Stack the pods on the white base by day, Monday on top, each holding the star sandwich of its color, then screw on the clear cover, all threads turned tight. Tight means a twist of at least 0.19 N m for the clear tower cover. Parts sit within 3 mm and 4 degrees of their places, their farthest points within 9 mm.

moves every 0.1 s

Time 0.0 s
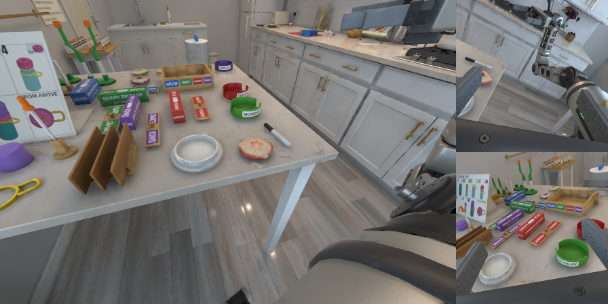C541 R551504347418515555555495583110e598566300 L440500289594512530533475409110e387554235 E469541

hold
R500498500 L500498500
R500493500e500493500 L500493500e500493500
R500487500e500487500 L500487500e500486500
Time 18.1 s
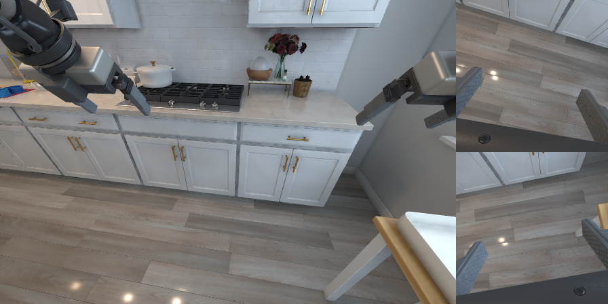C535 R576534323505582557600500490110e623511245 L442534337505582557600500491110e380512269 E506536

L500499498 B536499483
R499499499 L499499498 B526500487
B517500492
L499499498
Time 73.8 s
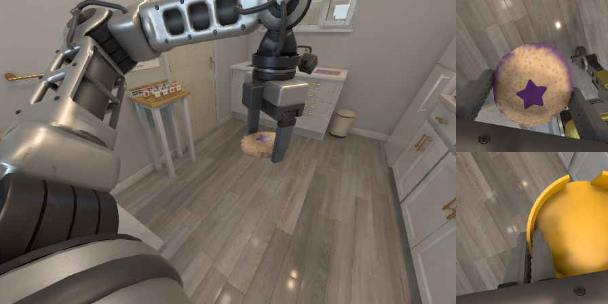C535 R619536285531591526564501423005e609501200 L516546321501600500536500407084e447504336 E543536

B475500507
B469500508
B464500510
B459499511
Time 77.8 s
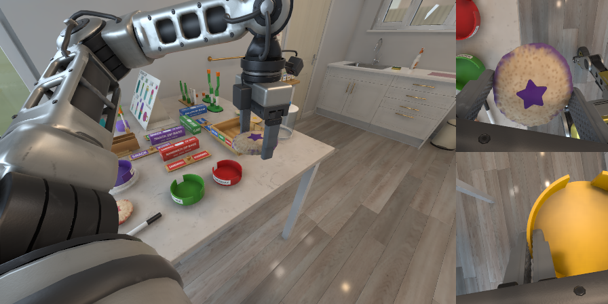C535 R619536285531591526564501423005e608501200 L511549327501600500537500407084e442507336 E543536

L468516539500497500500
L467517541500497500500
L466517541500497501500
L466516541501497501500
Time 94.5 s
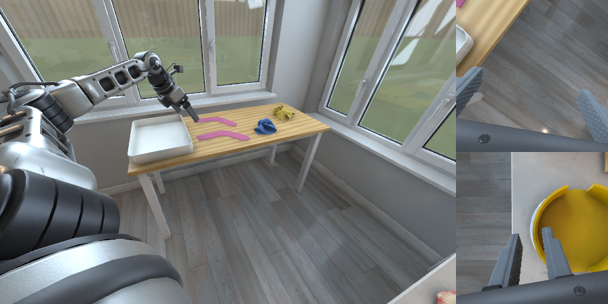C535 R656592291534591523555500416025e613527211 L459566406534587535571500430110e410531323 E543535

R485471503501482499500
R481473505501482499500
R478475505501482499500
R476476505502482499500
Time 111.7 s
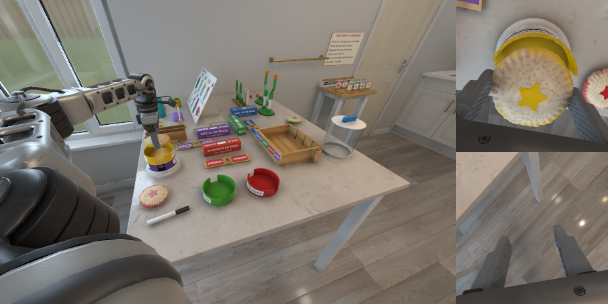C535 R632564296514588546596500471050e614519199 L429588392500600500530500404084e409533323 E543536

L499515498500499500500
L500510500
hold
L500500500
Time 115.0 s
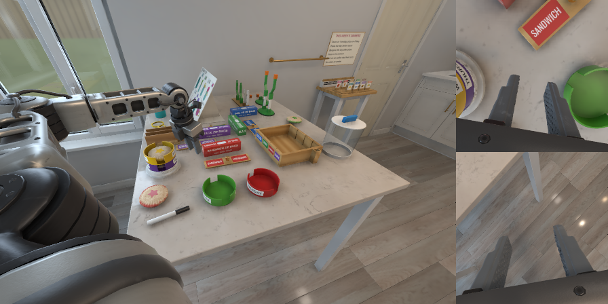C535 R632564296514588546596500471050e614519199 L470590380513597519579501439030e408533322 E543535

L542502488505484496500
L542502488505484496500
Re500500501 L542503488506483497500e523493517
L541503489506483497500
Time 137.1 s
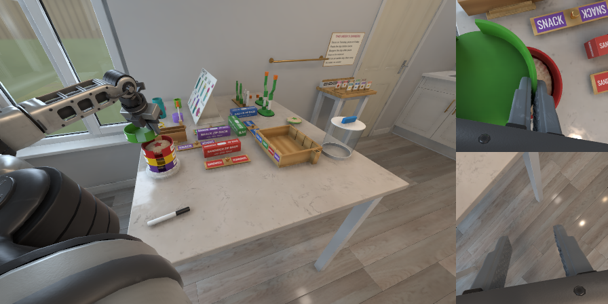C535 R632565296514588546596500471050e614520199 L431577392507589544599500485005e395537304 E543536

hold
hold
hold
L501499500
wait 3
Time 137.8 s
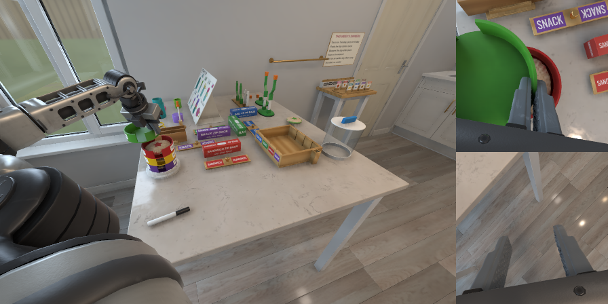C535 R632565296514588546596500471050e614520199 L431577392507589544599500485005e395537304 E543536

L510501499
L520503497
L526507497
L525510497e505500508
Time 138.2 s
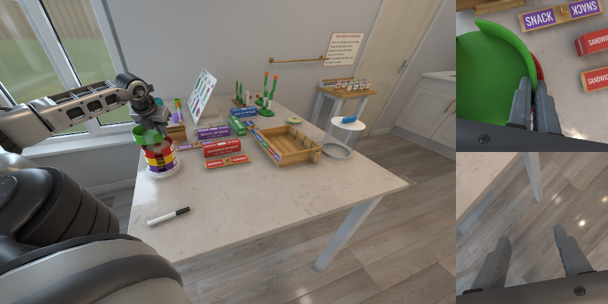C535 R632565296514588546596500471050e614519199 L440579391507589545599500485005e396537306 E543535

L517512497e504502506
L508512498
L503511499
L501510500
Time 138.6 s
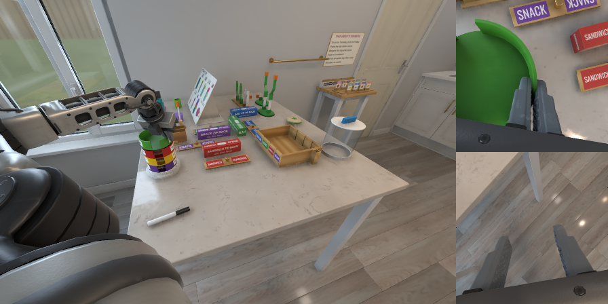C535 R632565296514588546596500471050e614519199 L443583391507589544599500485005e397537308 E543535

L500506501
hold
hold
hold
L499501500500500500520
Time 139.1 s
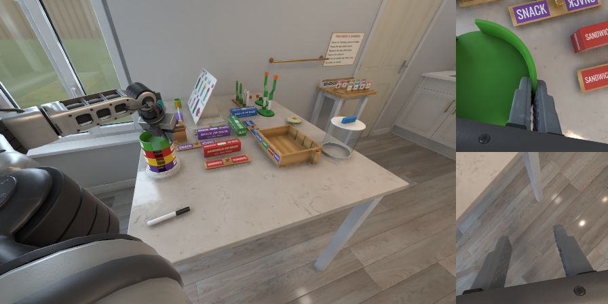C535 R632565296514588546596500471050e614519199 L443585391507589545599500485005e397537308 E543536

hold
hold
hold
L500493500
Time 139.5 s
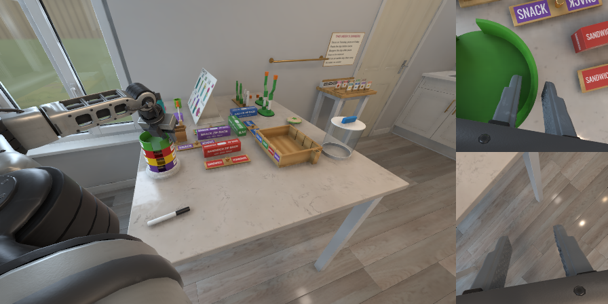C535 R632565296514588546596500471050e614519199 L443585391507589545599500485025e397537308 E543536

L500482500
L500474500500497500500
L499474500501491500500
L496477503501486500500
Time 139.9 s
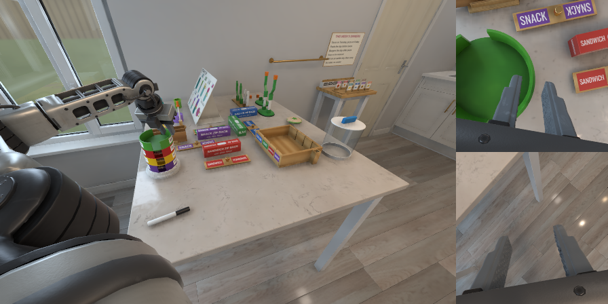C535 R632565296514588546596500471050e614519199 L443576391504589545600500490025e397536309 E543535

L491480505501484500500
L486485507501483500540
L482491509501483500540
L479495511501484501540
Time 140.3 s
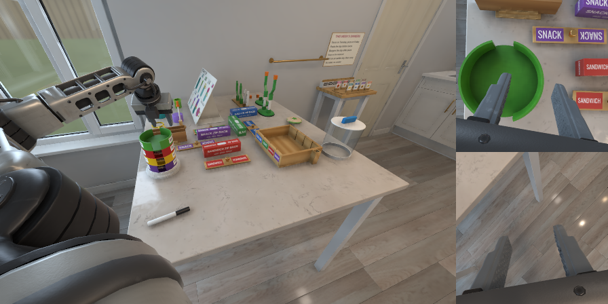C535 R632565296514588546596500471050e614519199 L437569394493588546599500515063e399535311 E543535

L479496511501484501540
L482496509501486500537
L486497507501489500500
L490498504501493501500
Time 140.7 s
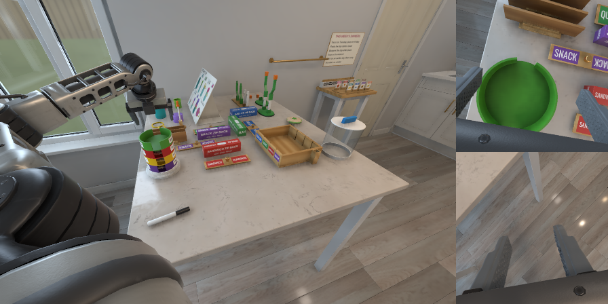C535 R632565296514588546596500471050e614519199 L430568397484588545594500533110e401534313 E543536

L496499502
L499500500500499500500
L500500500
hold
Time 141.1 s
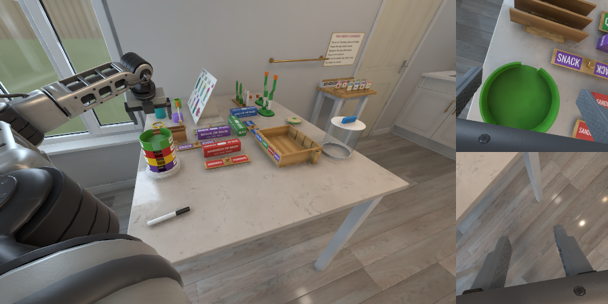C535 R632565296514588546596500471050e614519199 L428567398482588545593500538110e401534314 E543536

B502500498
B507500493
B515500486
B524500479
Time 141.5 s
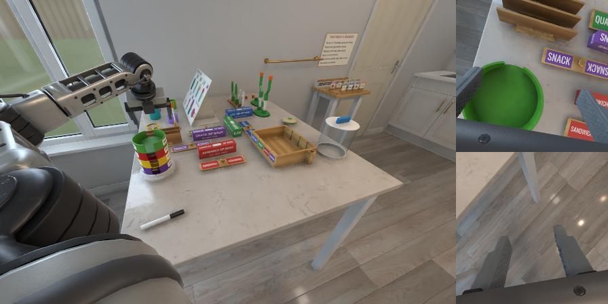C535 R632564296514588546596500471050e615520199 L428567398482588545593500538110e401534314 E543535

R502501500 L503501501 B532499472
B539498465
L502500501 B545498458
B551498453
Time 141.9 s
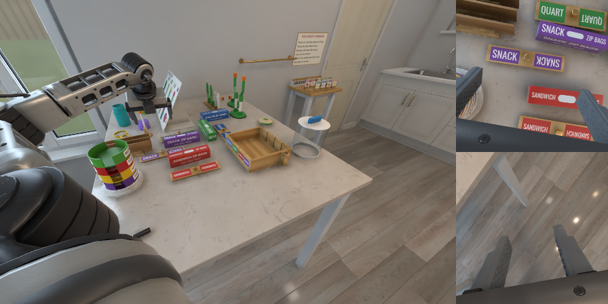C535 R632565296514588546596500471050e613520199 L429567398482588545593500538110e398534310 E543535

B556498448
R501501500 B561497443
B565496440
L502499500 B569496437
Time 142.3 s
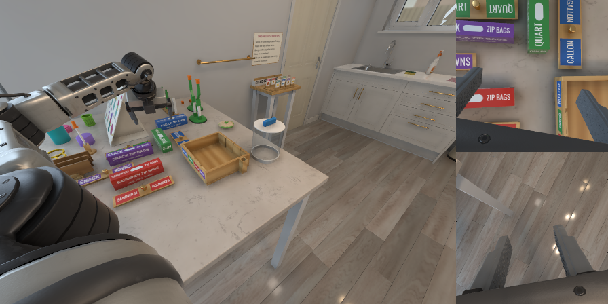C535 R632565295514588546596500471050e613520199 L429567398482588545593500538110e397534309 E543536

B571496435
B571496434
B571495434
B571495434
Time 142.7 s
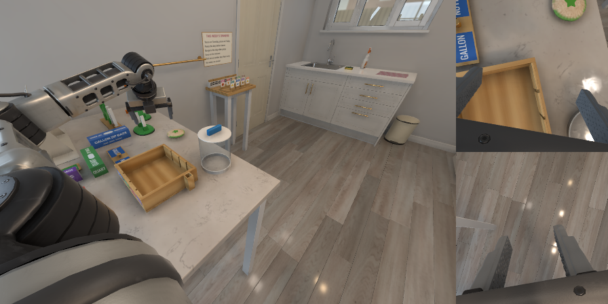C535 R632565295514588546596500471050e612520199 L429567398482588545593500538110e397534309 E543536

B570496435
B567496438
B564496441
B560497445
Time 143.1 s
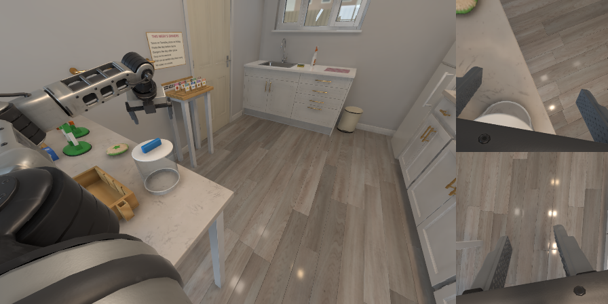C535 R632565295514588546596500471050e613520199 L429567398482588544593500538110e397534310 E543536

B555498449
L499500499 B549498454
B543498460
B536499467
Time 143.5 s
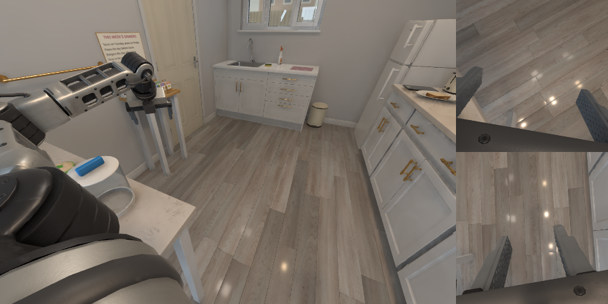C535 R632565295513588546596500471050e613520199 L429567398482588545593500538110e398534311 E543536

R499499500 L499500499 B529499474
L498500500 B521500480
B513500488
R499499500 L498499499 B505500495
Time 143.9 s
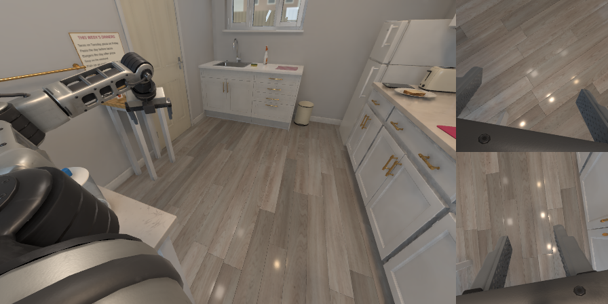C535 R632565296513588546596500471050e614519199 L428567398482588545593500538110e400534313 E543536

hold
hold
hold
hold
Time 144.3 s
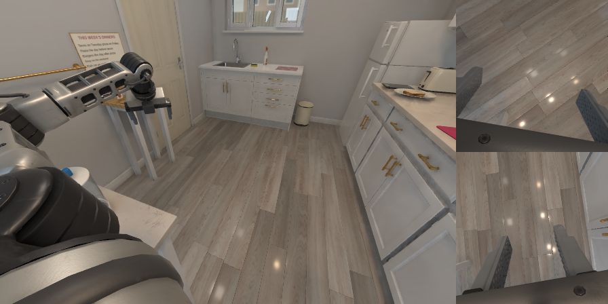C535 R632565296514588546596500471050e614519199 L428567398482588545593500538110e401534314 E543535

hold
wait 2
B502500502
B507500506
B512500511
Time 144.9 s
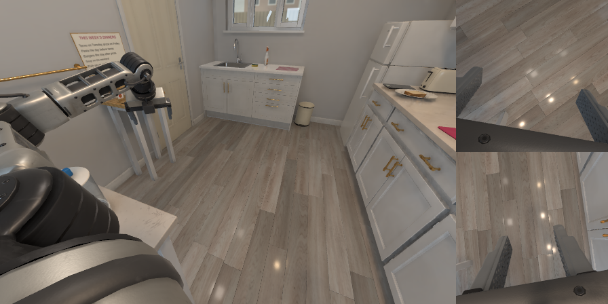C535 R632564296514588546596500471050e615520199 L428567398482588545593500538110e401534314 E543535

B517500516
B522500521
R500500501 L499500500 B528501525
B532501529
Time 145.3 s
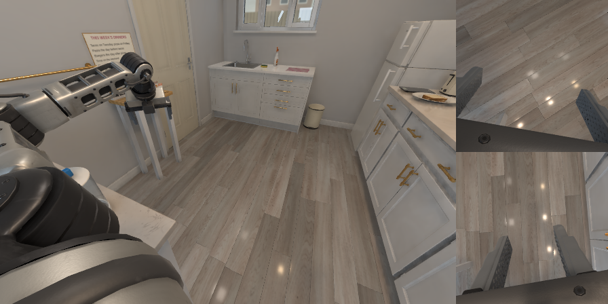C535 R632564296514588546596500471050e615519199 L428567398482588545593500538110e401534314 E543535

B536501533
B541501538
B545502542
R500501501 L500501501 B549502545
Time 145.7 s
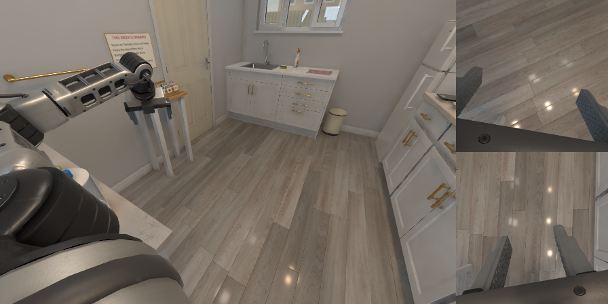C535 R632565296514588546596500471050e614519199 L428567398482588545593500538110e401534314 E543535

B552503548
R499500501 B556503552
B559503555
L499501500 B563503557
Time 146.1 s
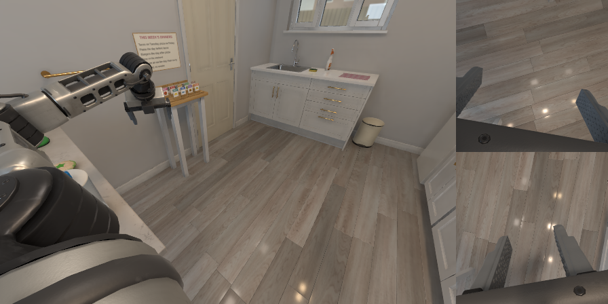C535 R631565296514588546596500471050e614519200 L428567398482588545593500538110e401534314 E543535

B565503560
B568504563
B570504565
B571505566
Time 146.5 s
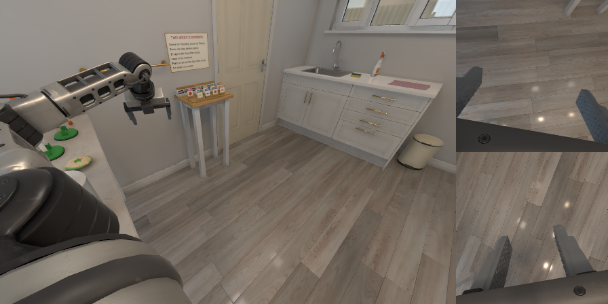C535 R631565296514588546596500471050e614519200 L428567398482588545593500538110e401534313 E543535

B573505567
B574505568
B575504569
B575505570
